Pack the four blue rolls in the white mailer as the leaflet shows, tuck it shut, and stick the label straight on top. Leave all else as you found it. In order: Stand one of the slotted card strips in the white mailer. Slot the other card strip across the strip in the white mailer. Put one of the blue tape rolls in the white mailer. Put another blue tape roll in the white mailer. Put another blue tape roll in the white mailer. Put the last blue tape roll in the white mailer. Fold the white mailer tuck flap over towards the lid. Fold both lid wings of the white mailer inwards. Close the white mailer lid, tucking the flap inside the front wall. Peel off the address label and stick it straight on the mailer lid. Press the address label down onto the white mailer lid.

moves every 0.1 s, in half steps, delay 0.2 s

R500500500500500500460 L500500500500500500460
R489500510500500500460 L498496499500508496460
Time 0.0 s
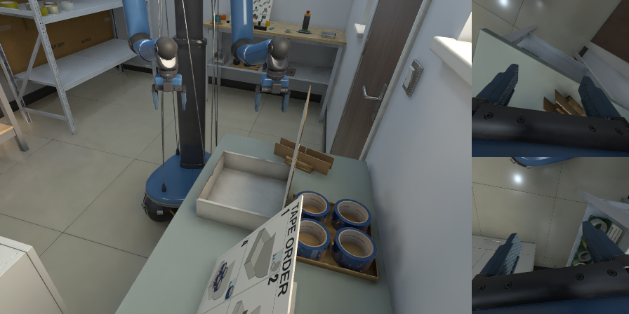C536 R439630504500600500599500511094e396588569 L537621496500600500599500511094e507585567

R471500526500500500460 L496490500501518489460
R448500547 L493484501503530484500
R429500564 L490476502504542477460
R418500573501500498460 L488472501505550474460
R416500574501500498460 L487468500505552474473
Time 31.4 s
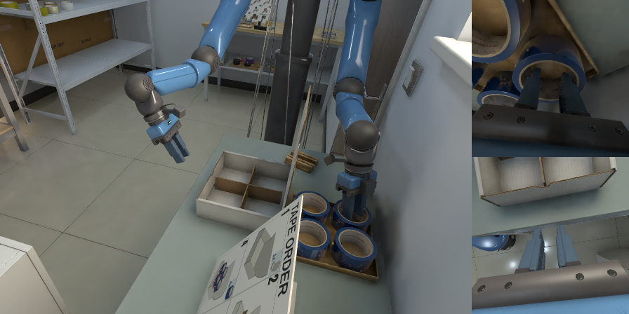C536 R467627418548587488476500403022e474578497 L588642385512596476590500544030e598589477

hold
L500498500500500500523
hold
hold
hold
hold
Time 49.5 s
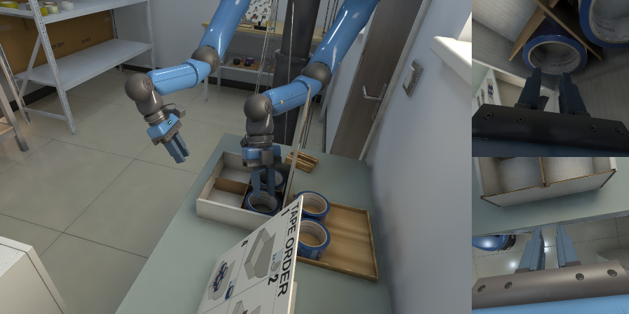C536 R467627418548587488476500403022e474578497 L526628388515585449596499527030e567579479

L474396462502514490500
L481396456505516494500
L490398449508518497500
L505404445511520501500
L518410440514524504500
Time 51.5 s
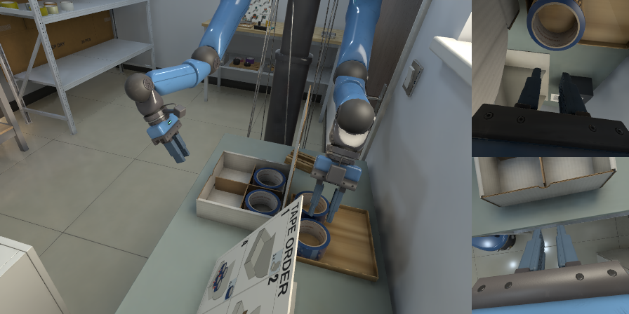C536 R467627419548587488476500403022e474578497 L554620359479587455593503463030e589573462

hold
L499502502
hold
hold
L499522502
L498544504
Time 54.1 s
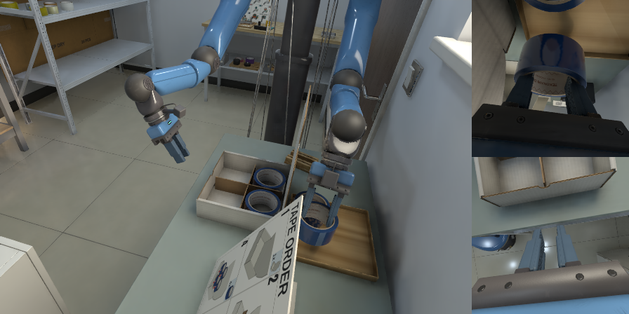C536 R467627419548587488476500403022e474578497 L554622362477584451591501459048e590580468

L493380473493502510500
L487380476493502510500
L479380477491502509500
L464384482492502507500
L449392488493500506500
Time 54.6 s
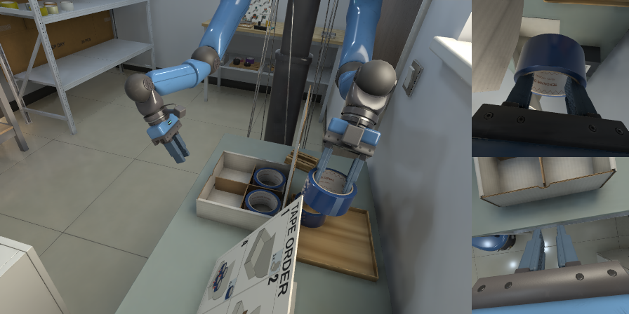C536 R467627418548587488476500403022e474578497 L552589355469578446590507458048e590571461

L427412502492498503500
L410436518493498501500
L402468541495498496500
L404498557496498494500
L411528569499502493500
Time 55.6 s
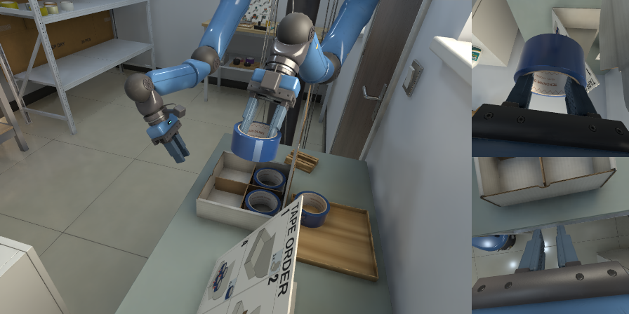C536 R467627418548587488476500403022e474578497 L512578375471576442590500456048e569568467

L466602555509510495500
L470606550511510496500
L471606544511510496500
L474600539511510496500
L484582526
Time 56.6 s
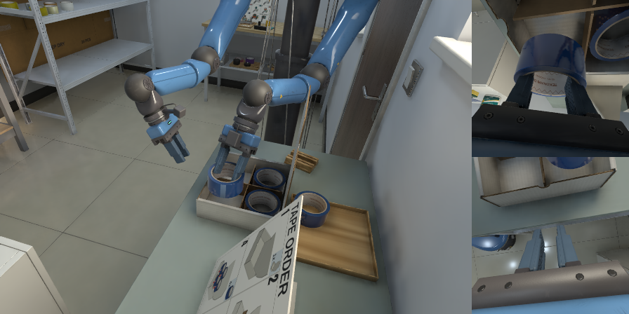C536 R467627418548587488476500403022e474578497 L499623395471585456583500445048e567581482

L502502501
L501518503
L500536504
L498550504
L500554500
L500550500
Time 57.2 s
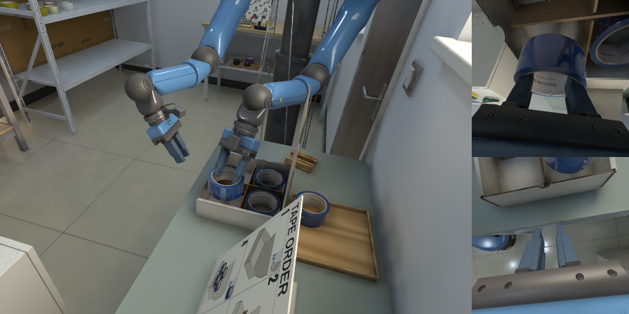C536 R467627418548587488476500403022e474578497 L499626395471585456583500445048e568582482

L502542501
L501530503
L502520501
L500510500
hold
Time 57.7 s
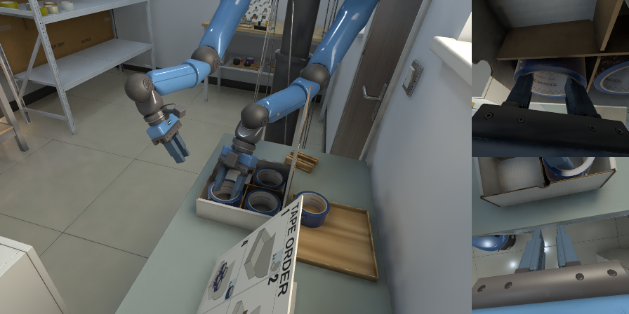C536 R467627418548587488476500403022e474578497 L499640395471585456583500445048e568581482

hold
L501498503500502500490
L501498503500502500490
L500498500500500500490
L500500500500500500489
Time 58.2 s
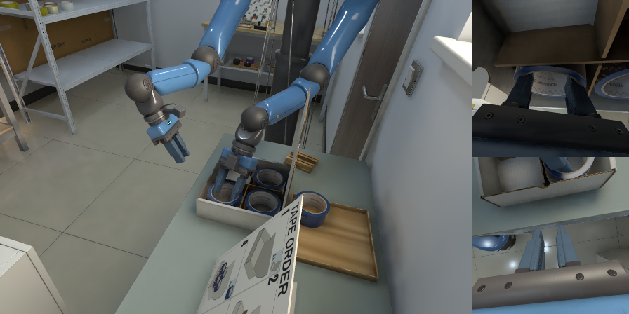C536 R467627418548587488476500403022e474578497 L499641395471585456583500444047e568581482

hold
hold
L502496501
L502472501
L501444498
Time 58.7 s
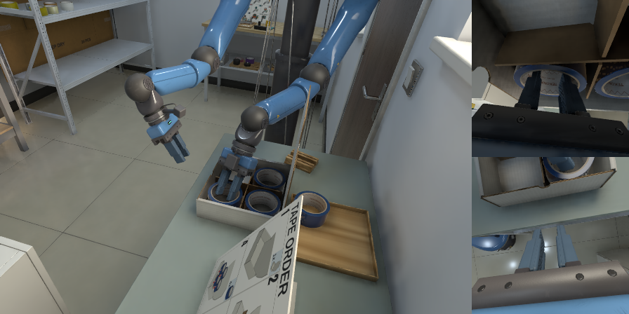C536 R467627419548587488476500403022e474578497 L499641395471585456583500444029e568581482

L502420490500498496500
L508406482500498491500
L514396469500498485500
L520396456502498481500
L526396448502500481500
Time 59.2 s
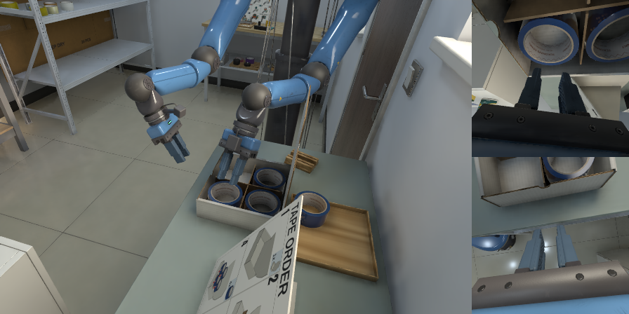C536 R467627419548587488476500403022e474578497 L501622393475586455583496445029e567580481

L531400446505502485500
L536404444507504490500
L544408443510504493500
L553414443511506496500
L560420441509510500500
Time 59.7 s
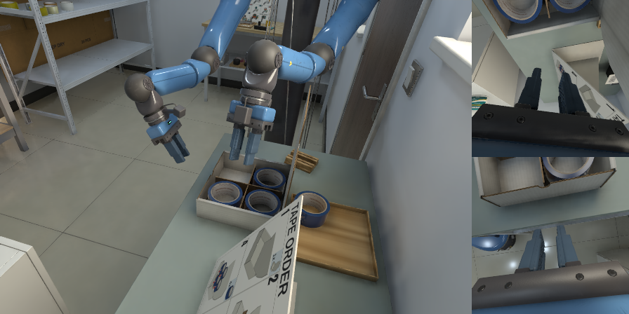C536 R467627418548587488476500403022e474578497 L507597379486590459582487444029e562561467

L570432444510512502500
L580442449512512503500
L594462457512514503500
L602486469513518501500
L599526495514520498500
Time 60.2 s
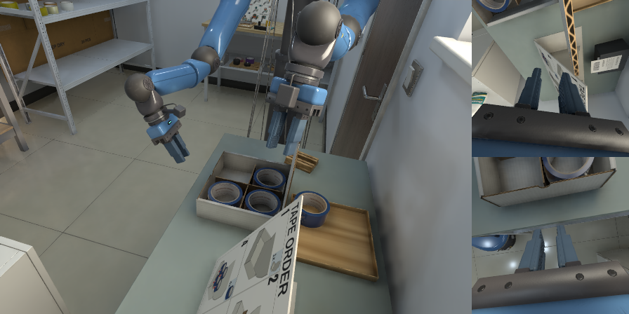C536 R467627418548587488476500403022e474578497 L528576363482594471575494434029e570539452

L589558516514520493500
L571584537513518491500
L553594548511518490500
L538600557510516487500
L530598560510514487500
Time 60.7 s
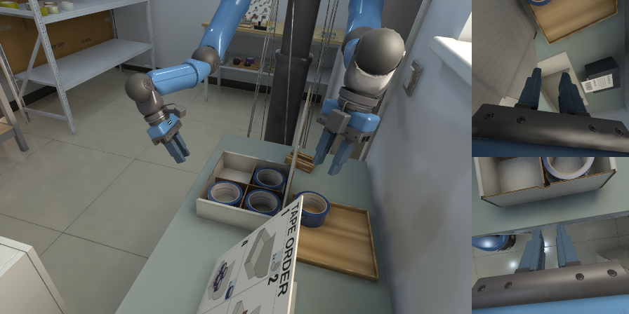C536 R467627418548587488476500403022e474578497 L552589366483597486562500421029e584545448

L525600562510514487500
L523600561508514486500
L519600559506514487500
L516594556506512487500
L512576545505508489500
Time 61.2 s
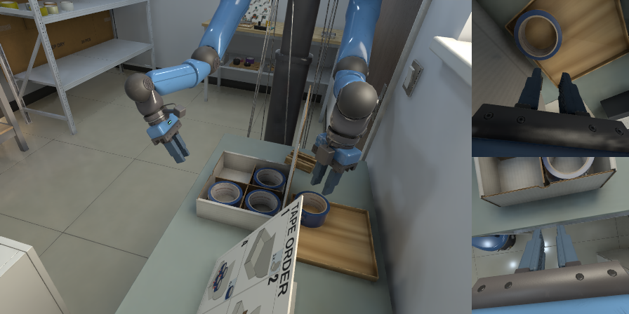C536 R467627418548587488476500403022e474578497 L559617382493600496550500413029e587567458

L509552533503506493500
L505526518
hold
hold
L498522499
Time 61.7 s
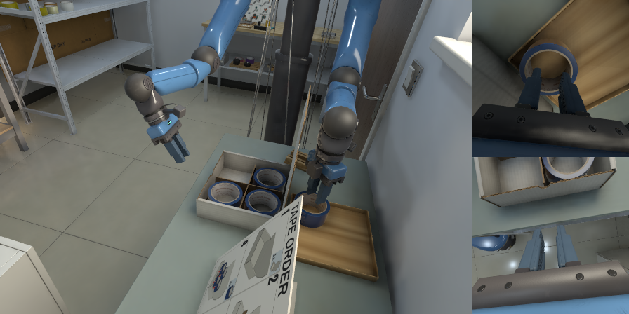C536 R467627419548587488476500403022e474578497 L562632391500600500544500410029e587577467

L497546501
L498552504
L499544502
L499526502
hold
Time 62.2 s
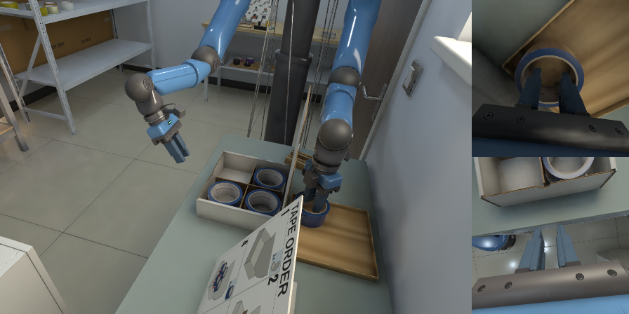C536 R467627418548587488476500403022e474578497 L561641391500600500545500410029e587577467

hold
hold
L500500500500500500525
hold
hold
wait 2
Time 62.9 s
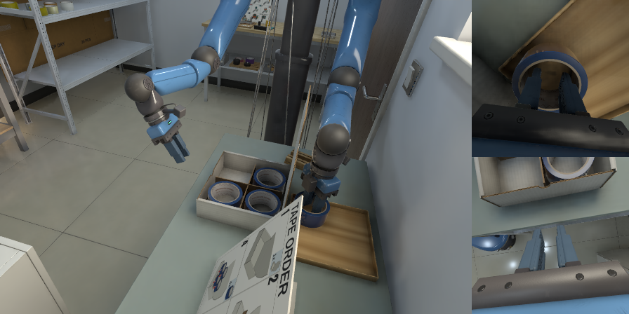C536 R467627418548587488476500403022e474578497 L561644391500600500545500410029e587577467

hold
hold
hold
L500484500
L500458500
L501432498
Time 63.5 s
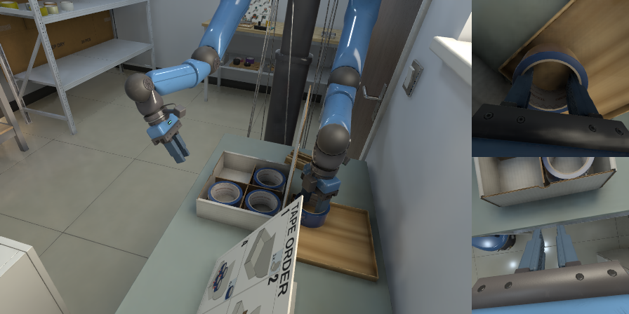C536 R467627418548587488476500403022e474578497 L561643391500600500545500410051e587577467

L500414496
L498404481497500501500
L493398462493498501500
L490398449490496502500
L489398442489496504500
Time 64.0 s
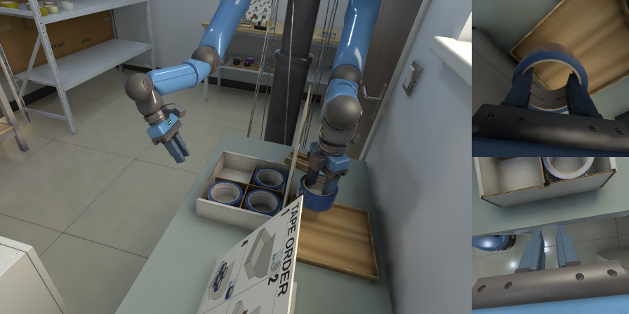C536 R467627419548587488476500403022e474578497 L561622388499600498545498411051e587575465

L486398439489496504500
L484396440487494505500
L479398440484494506500
L472400441482496505500
L460402444482496505500
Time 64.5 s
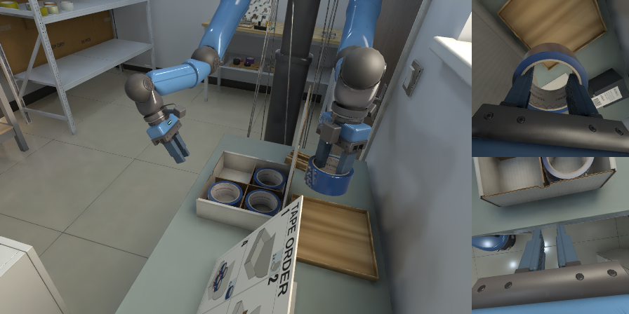C536 R467627418548587488476500403022e474578497 L557594372496599487549490413051e584558454

L445408446481494507500
L426420460481496509500
L406438479481496507500
L396468506487496505500
L398500535496496505500
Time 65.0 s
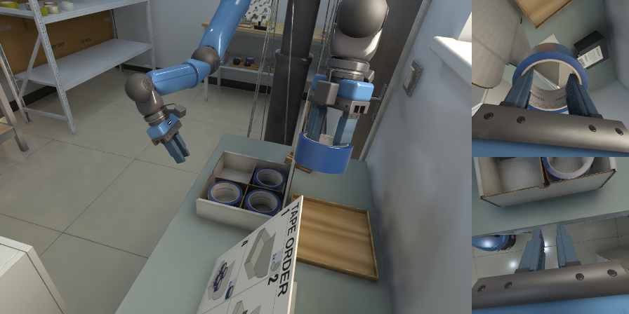C536 R467627418548587488476500403022e474578497 L542571358491595470554479418051e577535448

L412530559504496502500
L429550573510498498500
L448562584513498495500
L464568589516498494500
L474572591518498495500
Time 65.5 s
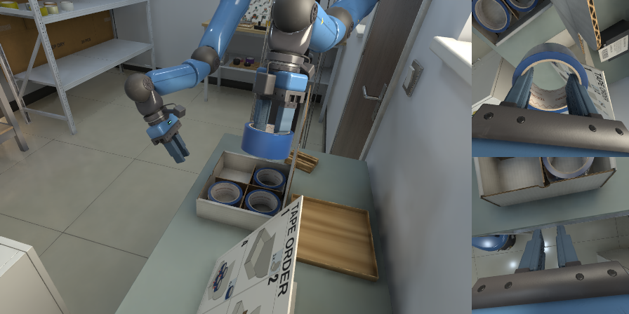C536 R467627418548587488476500403022e474578497 L518576371491595471556481420051e564535454

L480574592518498495500
L483576591518498495500
L485576590518498495500
L488576589515498496500
L485578590514498498500
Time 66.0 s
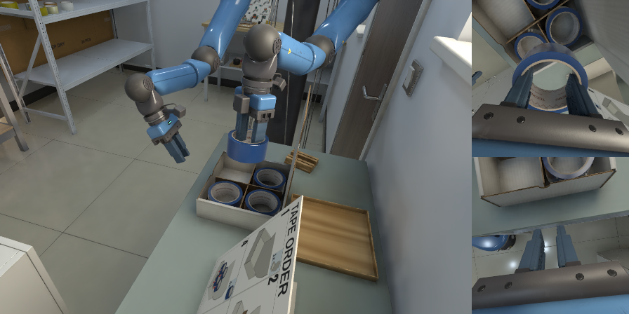C536 R467627418548587488476500403022e474578497 L511597396497599487558491419051e560555465

L484576587512498497500
L486574584512498497500
L489568568509498500500
L493558539504498500500
L497538516
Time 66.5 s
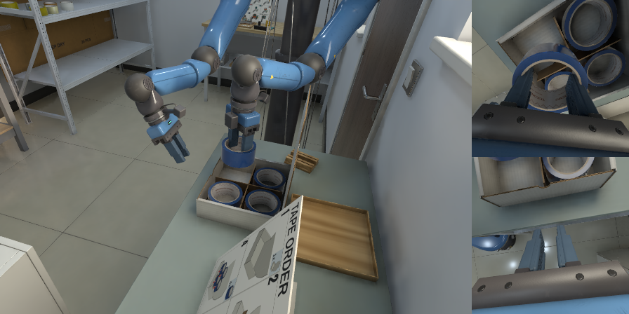C536 R467627419548587488476500403022e474578497 L507618419500600499559499419051e560572477

L500516504
hold
hold
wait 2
L500518500
L500538500
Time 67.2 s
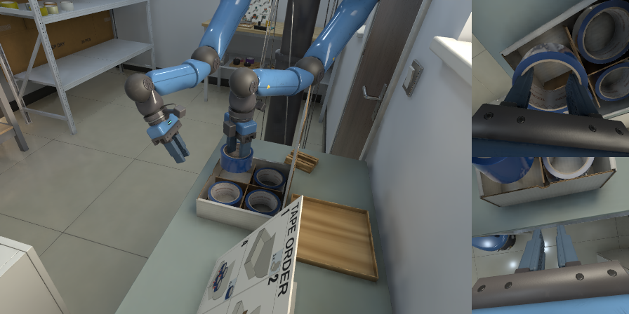C536 R467627418548587488476500403022e474578497 L507625423500600500560500420051e561576481

L501552503
L501554503
L501552503
L500542500
L500530500
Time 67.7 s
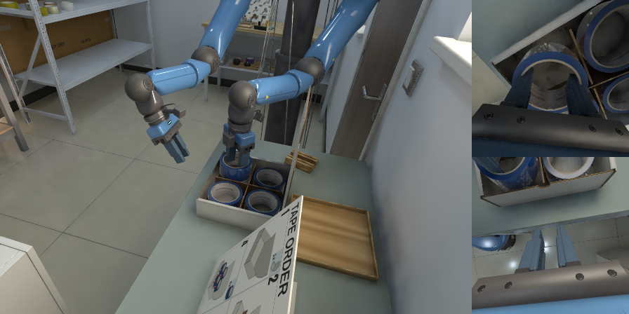C536 R467627418548587488476500403022e474578497 L507636423500600500559500420051e562576481

L500520500
L500510500
hold
hold
L500498500500500500490
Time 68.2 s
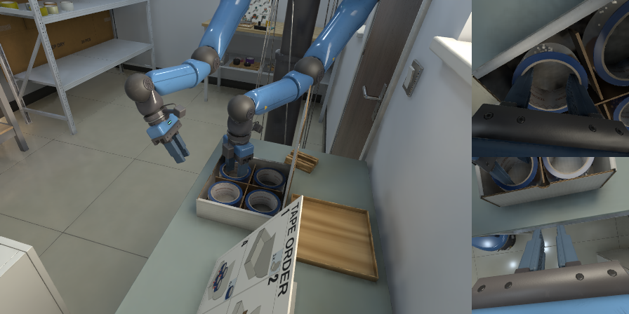C536 R467627418548587488476500403022e474578497 L507644423500600500559500420051e561576481

L500498500500500500490
L500498500500500500490
L502498501500500500490
L502500501500500500489
hold
hold
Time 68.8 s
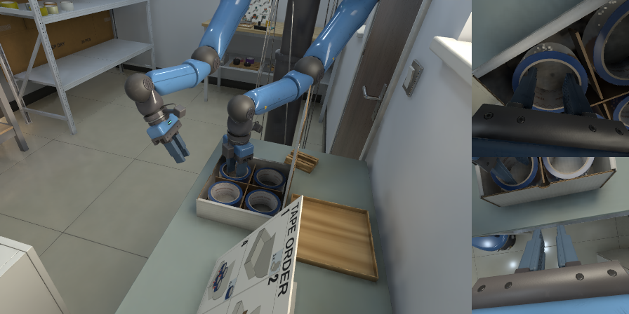C536 R467627418548587488476500403022e474578497 L507644423500600500559500420041e561575481

hold
L499494502
R504502506498490504500 L499470502
R510504511495476511500 L499444502502498501500
R518508519492460518500 L502426505504486506500
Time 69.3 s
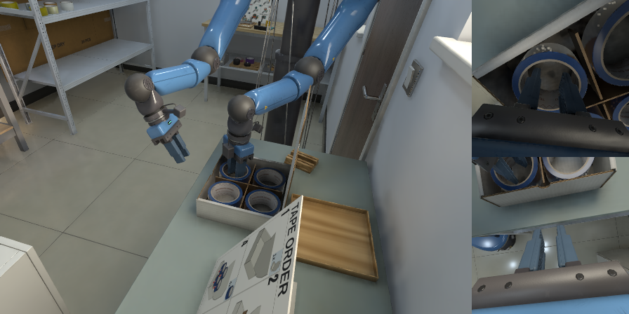C536 R467627418548587488476500403022e474578497 L507643423500600500560500420030e561576481

R521510527490448522500 L505418513508472512500
R522512530488438525500 L509424519511460518500
R522512530489434528500 L510434522513450524500
R523510530489434528500 L513442526513448524500
R523510532488434527500 L515442529513448524500
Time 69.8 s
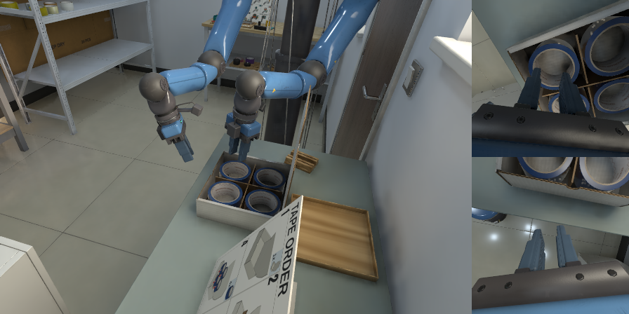C536 R471630424536593498517491402022e481583499 L507624425491599504573509432030e565580482

R522508534488434525500 L520444533513446524500
R522506534490432526500 L525448536513446526500
R522502534490432526500 L529454537513448526500
R521500536491432524500 L533458539513448526500
R521498536494432523500 L536464543513448524500
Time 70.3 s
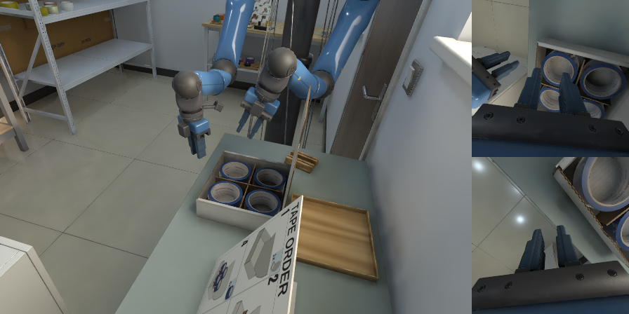C536 R476632432513599502569492428022e491592507 L511610432468595504591532473030e576590488

R521498536496430523500 L539470544513448524500
R521496536499430522500 L544480544515450525500
R521496536502430521500 L546490543520450524500
R522496534504430520500 L548502539523452526500
R521496531507430519500 L551514537522454528500
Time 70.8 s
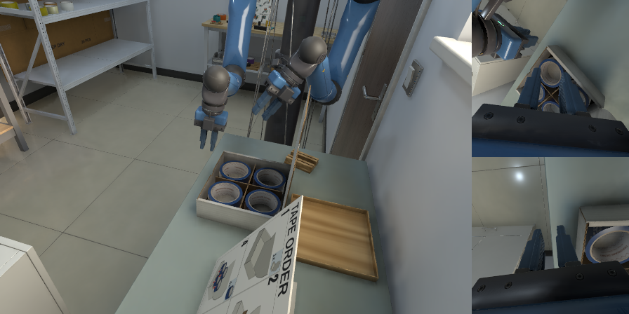C536 R483632443489599495599511492022e500600521 L522600445445583492579555526030e589601502

R522496530511430518500 L552524530524456529500
R522496530513430519500 L550530525528458530500
R522500528514430517500 L548536520529460533500
R524502524515430516500 L546540514528462535500
R525502522517430516500 L543538507526462534500
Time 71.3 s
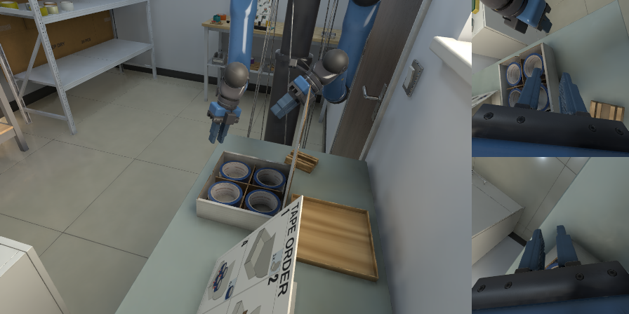C536 R488631451477597490583525550022e504604531 L535603454432571483547561564030e606608524

R525502522519430517500 L539538500525462536500
R524504520519432517500 L537540495527464537500
R525506518517432516500 L536540488527464537500
R526506516519430517500 L533540480529464537500
R525506513519432517500 L529542474529466537500
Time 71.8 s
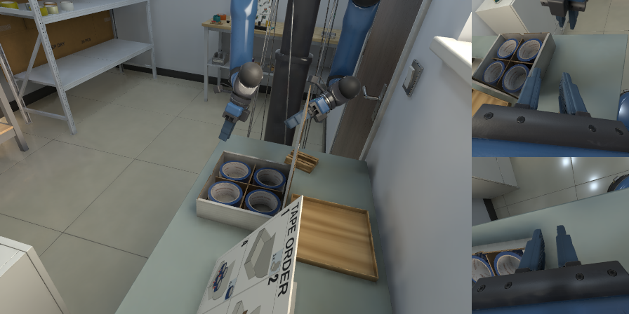C536 R496631458468594486522522595022e507606539 L548614456418549470495545589030e613606548

R523508513517438516500 L528542469530468536500
R521508512515444516500 L526540468529470533500
R516504509512456512500 L521532472522476528500
R510502507507472508500 L515522481515484520500
R505502502504486502500 L508512488507492510500
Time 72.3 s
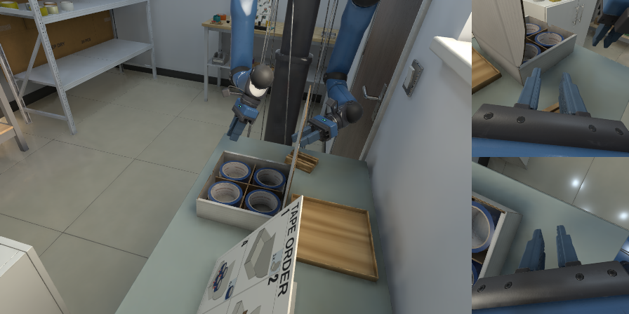C536 R502633461464591481466506594022e507607547 L556625449416532456459514590030e611605555

hold
R500500500500500500500
hold
L499498502
R500492500e500492500 L499490502e501492503
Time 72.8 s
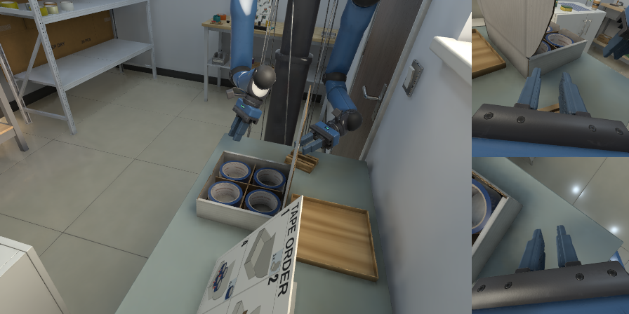C536 R504634462464591478449500586022e507607548 L558629446417525450449500586030e610605554

R500476500e500478500 L500476500e500478500
R500462500e500464500 L500462500e500464500
R499452502e501458498 L500452500e500458500
R499448502e501458498 L500450500e501458503
R500452500e501458498 L500452500e499458502
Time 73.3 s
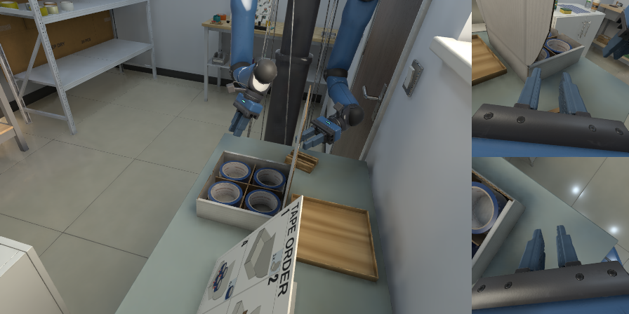C536 R504628462464591478449500586022e507603548 L558622446417525450449500586030e610601554

R501456498e501458498 L500456500e500458500
R500458500e500458500 L500458500e500458500
R500462500e499458502 L500462500e500458500
R500460500e500458500 L500460500e500458500
R500462500e499458502 L500462500e500458500
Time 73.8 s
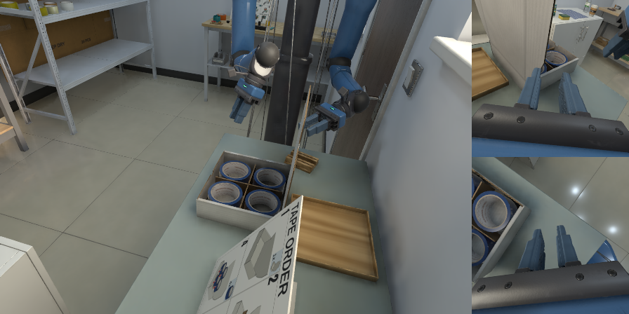C536 R503615462464591478449500586022e507591547 L558610446417526450449500586030e610589554

R500474500e498462504 L500474500e500462500
L500490500
hold
hold
hold
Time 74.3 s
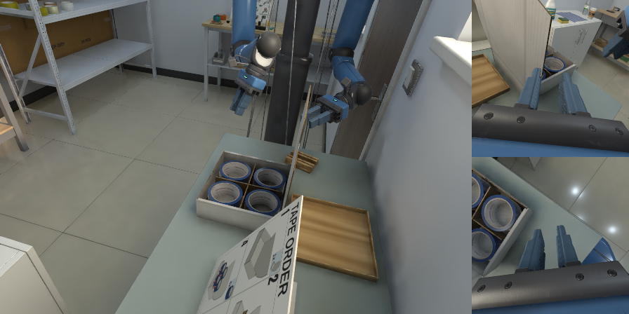C536 R504609462464591478449500586022e507582548 L558604446417526451449500586030e610579554

hold
hold
B499498502
R500498500 B498493507
L499498502 B497487512
B495482516
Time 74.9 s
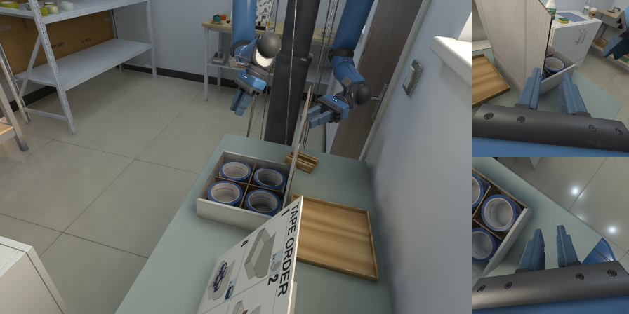C536 R504609462464591478448500586022e507582548 L559603446417525450448500586030e610580554

B494478520
B493473524
B492469528
B491465532
B490462536
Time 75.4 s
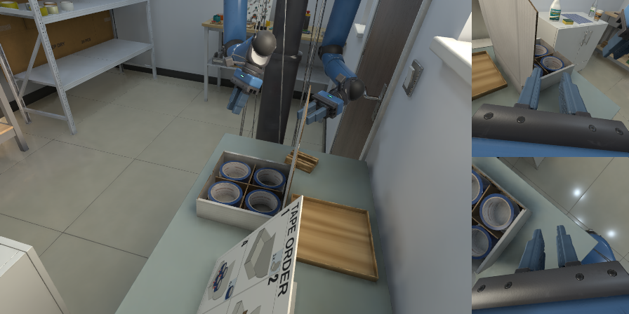C536 R500608464465591476442500582022e499582549 L556603452421525444442500582030e601580563

B490458539
B489456541
B489453543
B488451545
B488449546
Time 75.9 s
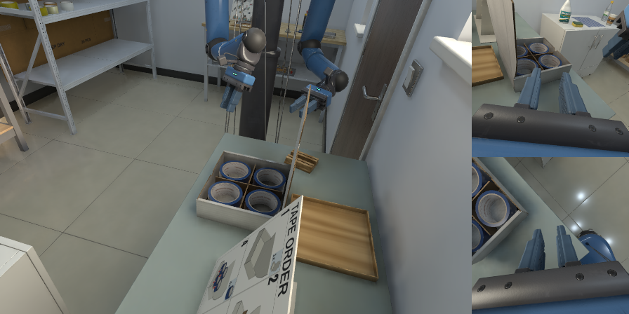C536 R495608466469591471431500572022e481582551 L552603462430525433431500572030e581580578

B488448547
B488448548
B487448549
B487448548
B488448547
